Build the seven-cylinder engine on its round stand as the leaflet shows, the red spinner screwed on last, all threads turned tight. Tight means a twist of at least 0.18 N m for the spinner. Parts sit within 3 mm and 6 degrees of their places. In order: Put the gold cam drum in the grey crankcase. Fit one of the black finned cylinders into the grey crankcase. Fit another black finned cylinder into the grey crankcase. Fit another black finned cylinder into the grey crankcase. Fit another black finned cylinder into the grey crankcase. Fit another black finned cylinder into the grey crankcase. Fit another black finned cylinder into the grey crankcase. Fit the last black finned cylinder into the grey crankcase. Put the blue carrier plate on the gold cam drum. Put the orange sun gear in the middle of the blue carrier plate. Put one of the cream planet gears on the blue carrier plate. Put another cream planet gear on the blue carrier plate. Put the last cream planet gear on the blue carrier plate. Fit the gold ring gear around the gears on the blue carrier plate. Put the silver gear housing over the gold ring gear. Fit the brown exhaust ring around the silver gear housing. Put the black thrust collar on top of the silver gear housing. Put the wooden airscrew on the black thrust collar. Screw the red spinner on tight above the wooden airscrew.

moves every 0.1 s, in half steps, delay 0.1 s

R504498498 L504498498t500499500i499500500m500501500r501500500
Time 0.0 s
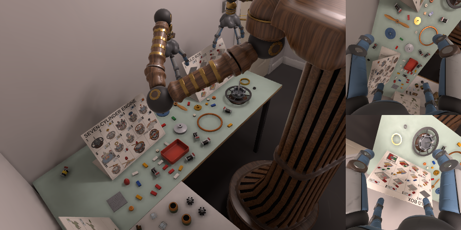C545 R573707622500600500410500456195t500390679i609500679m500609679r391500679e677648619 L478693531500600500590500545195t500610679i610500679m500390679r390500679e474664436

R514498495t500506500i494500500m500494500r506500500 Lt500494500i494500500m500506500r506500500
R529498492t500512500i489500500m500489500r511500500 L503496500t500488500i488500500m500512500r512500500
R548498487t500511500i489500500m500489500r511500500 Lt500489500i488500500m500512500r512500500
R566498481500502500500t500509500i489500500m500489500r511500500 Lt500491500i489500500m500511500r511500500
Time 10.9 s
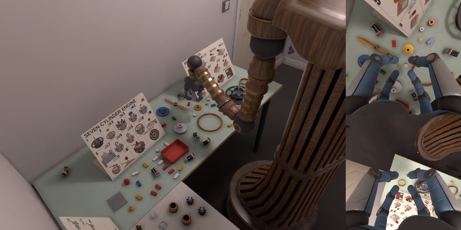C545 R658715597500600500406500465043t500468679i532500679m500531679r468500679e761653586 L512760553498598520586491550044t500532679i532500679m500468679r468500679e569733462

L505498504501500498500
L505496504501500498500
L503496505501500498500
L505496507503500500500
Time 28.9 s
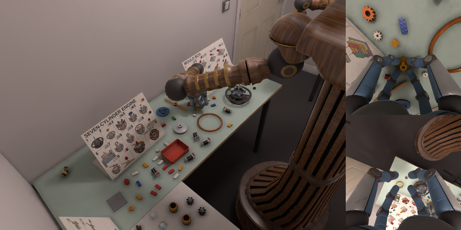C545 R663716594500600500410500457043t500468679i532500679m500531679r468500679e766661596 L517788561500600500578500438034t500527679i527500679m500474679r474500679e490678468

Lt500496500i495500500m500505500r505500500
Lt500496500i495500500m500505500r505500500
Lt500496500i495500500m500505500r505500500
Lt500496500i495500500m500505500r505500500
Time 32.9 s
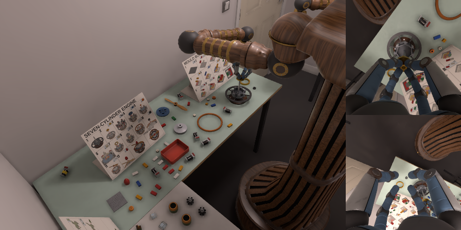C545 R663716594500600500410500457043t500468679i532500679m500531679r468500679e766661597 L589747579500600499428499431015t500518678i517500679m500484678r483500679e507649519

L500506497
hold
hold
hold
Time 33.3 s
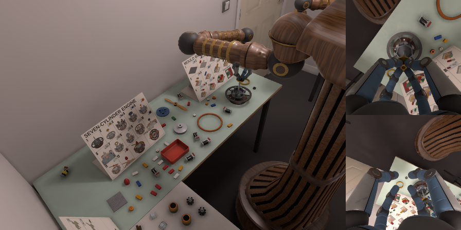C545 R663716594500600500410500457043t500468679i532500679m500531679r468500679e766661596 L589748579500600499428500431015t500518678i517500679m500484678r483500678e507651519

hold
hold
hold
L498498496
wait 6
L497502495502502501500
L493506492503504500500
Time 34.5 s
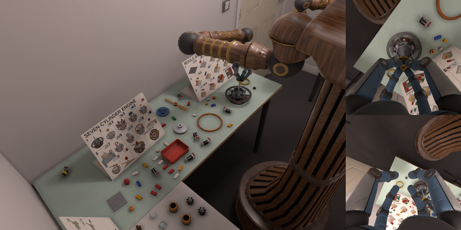C545 R663716594500600500410500457043t500468679i532500679m500531679r468500679e766661596 L588748578500600500428500431015t500518678i517500679m500484678r483500678e507651519

L495506493
L497506495
L500508497
L501510498
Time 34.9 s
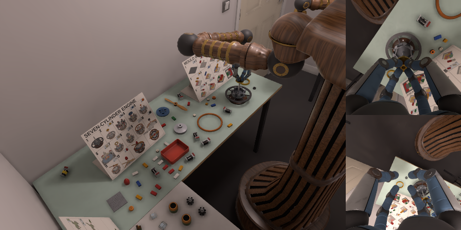C545 R663716594500600500410500457043t500468679i532500679m500531679r468500679e766661596 L587750578500600501427501432015t500518678i517500679m500484678r483500678e506651518

L500514497
L498518496
L498518496
L500518497e507504508
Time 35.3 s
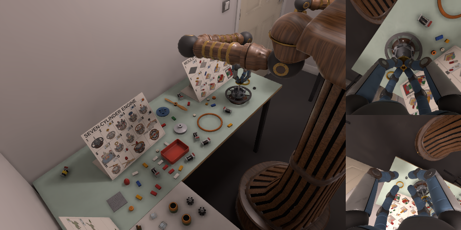C545 R663716594500600500410500457043t500468679i532500679m500531679r468500679e766661596 L587753578500600500427501432015t500518678i517500679m500484678r483500678e507654518

L500520497e506510505
L500522497e504518501
L500528497e506520502
L500532497e506522502
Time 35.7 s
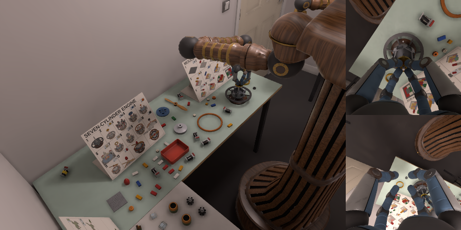C545 R663716594500600500410500457043t500468679i532500679m500531679r468500679e766661596 L588758578500600500427500432015t500518678i517500679m500484678r483500678e507656518

L500534497e508522503
L498538496e508520503
L498542496
L500544497
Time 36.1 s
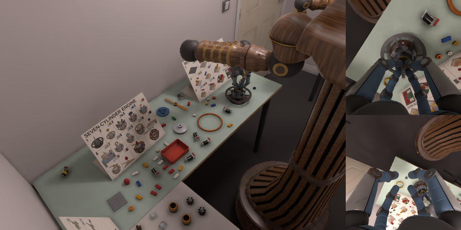C545 R663716594500600500410500457043t500468679i532500679m500531679r468500679e766661596 L587767578500600500427500432014t500518678i517500679m500484678r483500678e509660519

L500536497
L500524497
L500514497
L500510497
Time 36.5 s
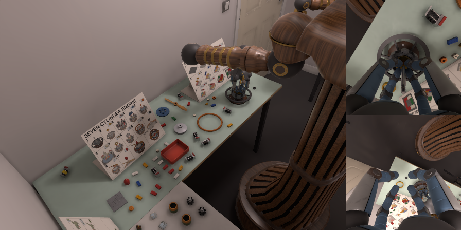C545 R663716594500600500410500457043t500468679i532500679m500531679r468500679e766661597 L588775578500600500427500432014t500518678i517500679m500484678r483500678e510666519

hold
hold
hold
Lt500494497i491501495m500508496r509500495
Lt500501500i499500500m500501500r501500500
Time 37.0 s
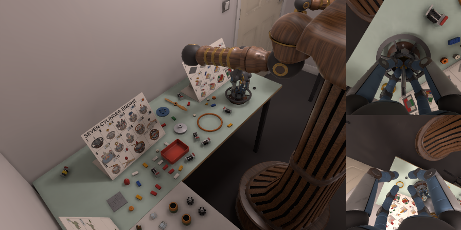C545 R663716594500600500410500457043t500468679i532500679m500531679r468500679e766661596 L588775578500600500427501432015t500518678i517500679m500484678r483500678e510667518

Li501500500m500499500r499500500
Lt500502500i502500500m500498500r499500500
Lt500502499i502500499m500498499r498500499
Lt500502499i502500499m500498499r498500499
Lt500502500i503500500m500497500r496500500
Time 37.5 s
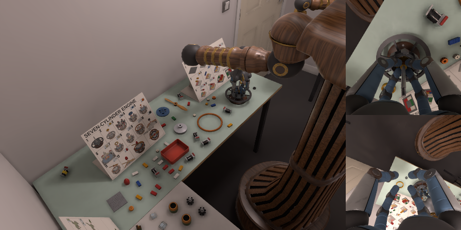C545 R663716594500600500410500457043t500468679i532500679m500531679r468500679e766661596 L588775578500600501427501432020t500520678i519500679m500481679r481500679e510667518

Lt500501500r496500500
hold
Li501500500
Lr497500501
L498498499m500498500
L498496499r496500502
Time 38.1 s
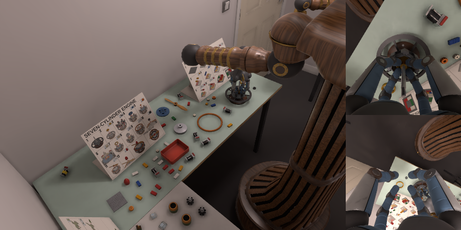C545 R663716594500600500410500457043t500468679i532500679m500531679r468500679e766661596 L588775578500600501427501432023t500522678i521500678m500480678r479500677e510666518

hold
L500496497
Lr497500502
Lm500501500
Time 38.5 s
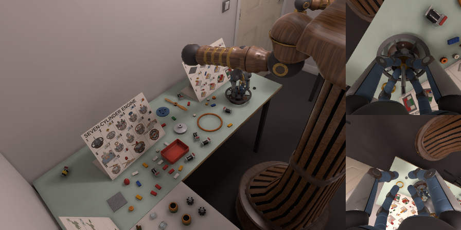C545 R663716594500600500410500457043t500468679i532500679m500531679r468500679e766661596 L587775578500600501427501432024t500522678i522500679m500478678r477500678e510666518

hold
hold
L500484497t500506501i507500500m500493500r491500501
L500464497t500509501i510500500m500490500r487500501
L500444497r491500500e492466501
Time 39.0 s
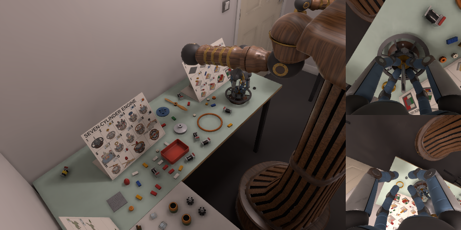C545 R663716595500600500410500457043t500468679i532500679m500531679r468500679e766661597 L587771578500600501427501432033t500527678i526500678m500474678r471500679e509664518

L501430496m500494501r497500500e492456504
L500412497t500502500r501500499e490448503
L498406496500498500500e490446500
L491430488499492502500
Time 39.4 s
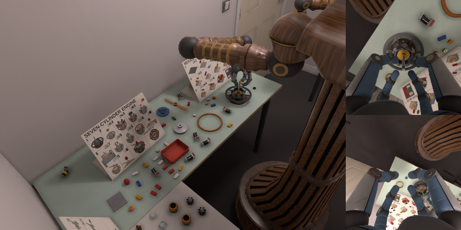C545 R663716594500600500410500457043t500468679i532500679m500531679r468500679e766661596 L588755578500600501427501432043t500531679i532500679m500469679r467500679e507656518

L482464478496482502500
L472482468495472503500
L465488460495464503500
L459490455492454504500
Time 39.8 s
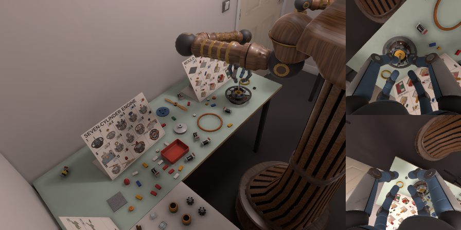C545 R663716594500600500410500457043t500468679i532500679m500531679r468500679e766661597 L583747573498600499439498421044t500532679i532500679m500468679r468500679e504650515

L457492448489444504500e476500463
L454496446488434503500e475498460
L449502445486426505500
L449516445484420500500
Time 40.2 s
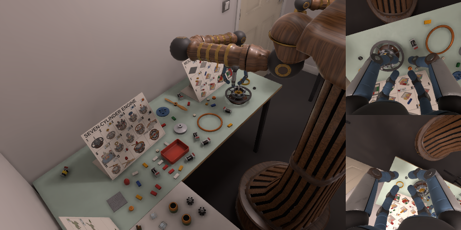C545 R663716594500600500410500457043t500468679i532500679m500531679r468500679e766661596 L573746562498599490481490402044t500532679i532500679m500468679r468500679e498649506

L451530449484418498500e474536436
L458548457484420498500e478546437
L469560465487426495500e488554445
L480564477489434494500
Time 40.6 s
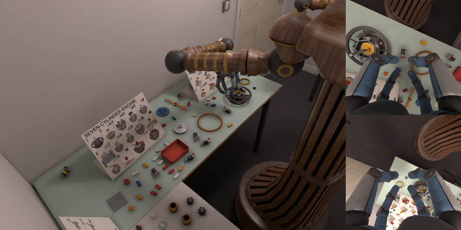C545 R663716594500600500410500457043t500468679i532500679m500531679r468500679e766661596 L564755552509598480541478411044t500532679i532500679m500468679r468500679e491657491

L484562485492442494500
L490558490494452495500
L493554492495462496500
L497546495498472496500e504534478
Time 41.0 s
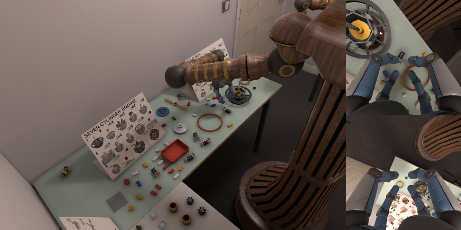C545 R663715594500600500410500457043t500468679i532500679m500531679r468500679e766661596 L561768549522595480572470437044t500532679i532500679m500468679r468500679e490670480

L500536497500482497500
L500524497
L501516496500498500500
L498510499
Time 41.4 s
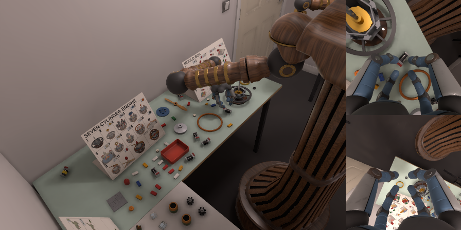C545 R663716594500600500410500457043t500468679i532500679m500531679r468500679e766661596 L561776548526595482578468446044t500532679i532500679m500468679r468500679e491676477

hold
L501500498
hold
hold
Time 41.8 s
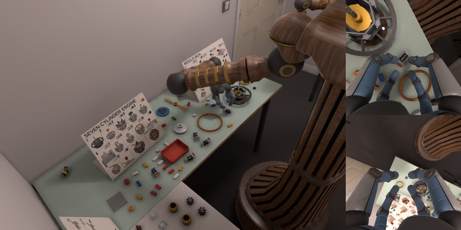C545 R663716594500600500410500457043t500468679i532500679m500531679r468500679e766661596 L561777549526595482578468446044t500532679i532500679m500468679r468500679e492676477

hold
hold
Lt500511500i498500500m500504500r502500500
hold
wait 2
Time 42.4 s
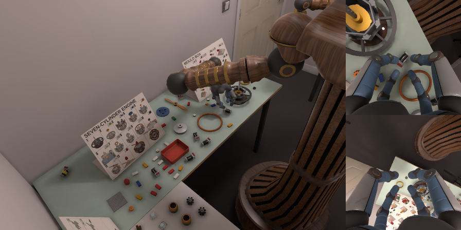C545 R663716594500600500410500457043t500468679i532500679m500531679r468500679e766661596 L561777549526595482578468446050t500541679i530500679m500471679r469500679e492677477

hold
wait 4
L500510497501498498500
L497522498501496498500
L500530497
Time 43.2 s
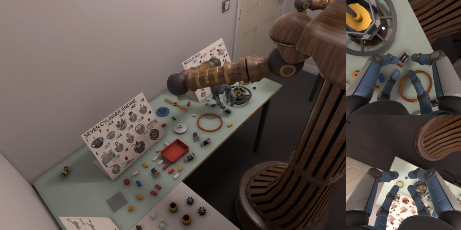C545 R663716594500600500410500457043t500468679i532500679m500531679r468500679e766661596 L561778549527595482579468447051t500542679i530500679m500472679r470500678e492677476

L500534497500496500500
L500532497
L500526497e505510504
L501518498
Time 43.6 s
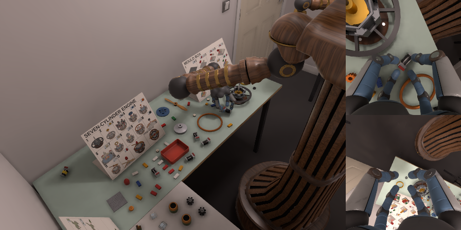C545 R663716594500600500410500457043t500468679i532500679m500531679r468500679e766661596 L561785549527595483580468449051t500542679i530500679m500472679r470500678e493682476

L500510500502500501500
L500506497
hold
hold
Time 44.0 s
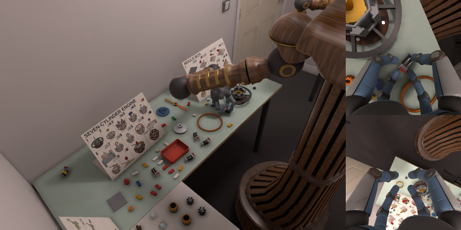C545 R663716594500600500410500457043t500468679i532500679m500531679r468500679e766661596 L561788549527595483580468449051t500542679i530500679m500472679r470500678e494683476

hold
Li494500500r506500500
hold
Li494500500r506500500
Li494500500r506500500
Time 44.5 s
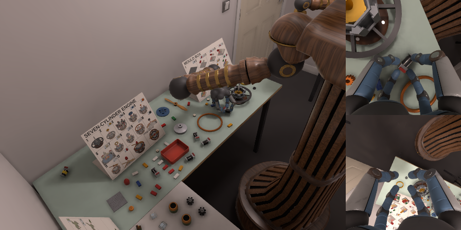C545 R663716594500600500410500457043t500468679i532500679m500531679r468500679e766661596 L561788549527595483580468449051t500542679i525500679m500472679r474500679e494683476

Li494500500r506500500
Li494500500r506500500
Li493500499r507500499
Li492499498r507499499
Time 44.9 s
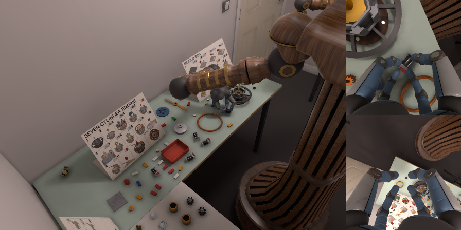C545 R663716594500600500410500457043t500468679i532500679m500531679r468500679e766661596 L561788549527595483580468449051t500542679i521500680m500472679r479500680e494683476

Li491499497r508499498
Lr509499497
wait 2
L501490498i491500496
L501480498
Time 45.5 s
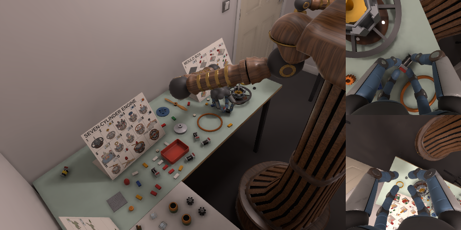C545 R663716594500600500410500457043t500468679i532500679m500531679r468500679e766661596 L561787549527595483580468449050t500542679i521500681m500472679r479500681e494683476

L500470497
L502464501500496500500
L505460514501488498500
L505458527500480500500e498488509
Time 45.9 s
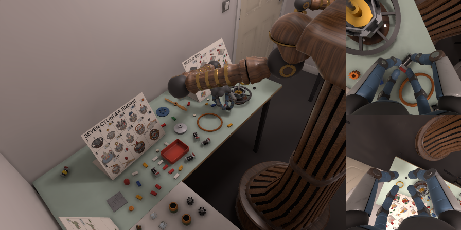C545 R663715594500600500410500457043t500468679i532500679m500531679r468500679e766661596 L561780550528595485582468452051t500542679i520500681m500472679r479499681e492680475

L509458540498468499500e500490516
L513460551500458497500e503498515
L513460558500452497500
L513460561501450498500
